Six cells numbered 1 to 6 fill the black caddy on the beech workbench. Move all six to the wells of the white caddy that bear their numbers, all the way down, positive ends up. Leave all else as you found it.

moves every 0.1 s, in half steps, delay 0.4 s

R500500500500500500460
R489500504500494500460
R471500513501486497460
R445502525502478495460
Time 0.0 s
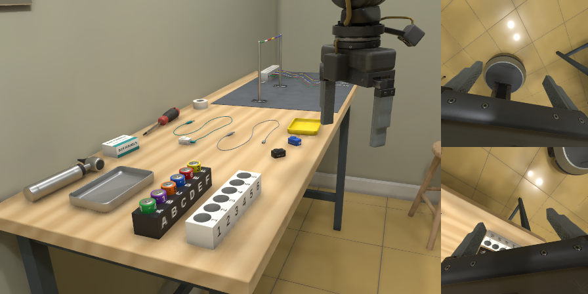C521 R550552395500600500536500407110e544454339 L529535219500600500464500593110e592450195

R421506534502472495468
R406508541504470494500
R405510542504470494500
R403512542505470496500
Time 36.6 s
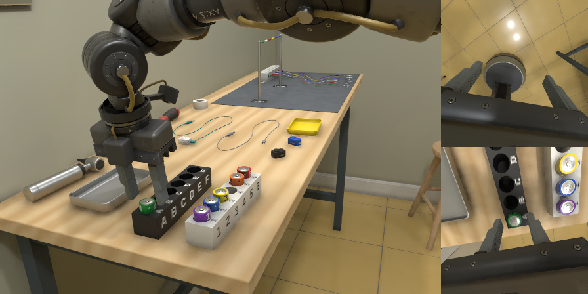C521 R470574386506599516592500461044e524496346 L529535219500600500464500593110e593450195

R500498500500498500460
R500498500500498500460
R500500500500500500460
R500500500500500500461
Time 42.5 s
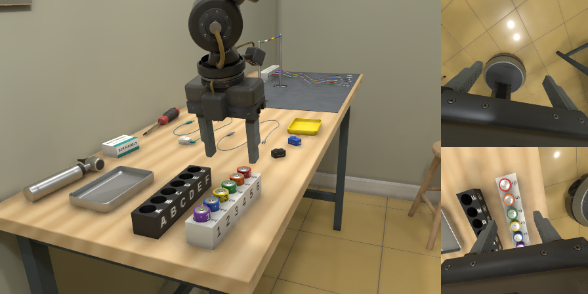C521 R504560398507598516590501456066e526479331 L529535219500600500464500593110e592450195

hold
hold
hold
R501498497
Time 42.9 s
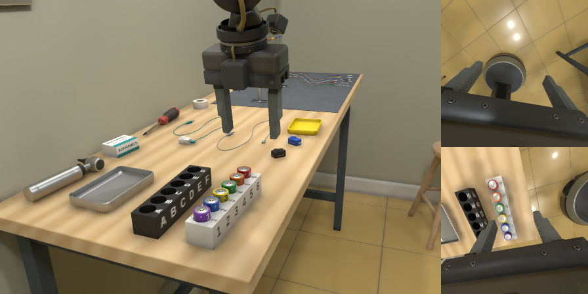C521 R511549391507598516590501456066e529473322 L529535219500600500464500593110e592450195

hold
hold
hold
hold
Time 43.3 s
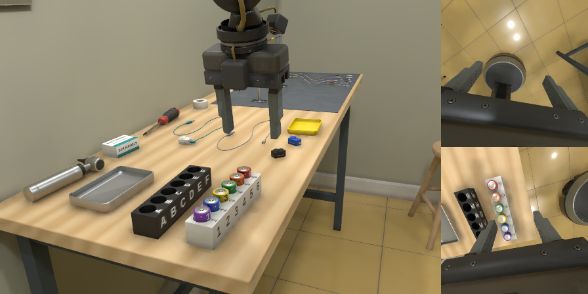C521 R511550392507598516590500456066e529473322 L529536219500600500464500593110e592450195

hold
hold
hold
hold
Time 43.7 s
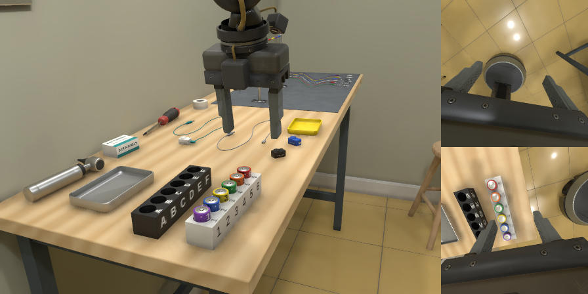C521 R511549392507598516590500456066e529473322 L529536219500600500464500593110e592450195

hold
hold
hold
hold
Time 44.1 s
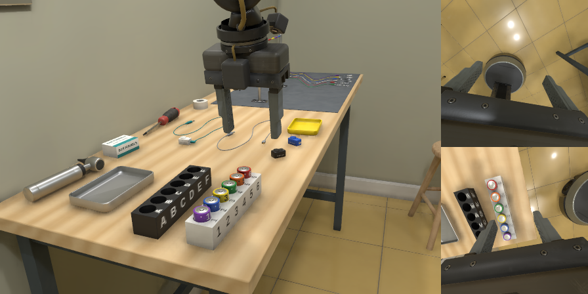C521 R511549391507598516590500456066e529473322 L529535219500600500464500593110e592450195

done
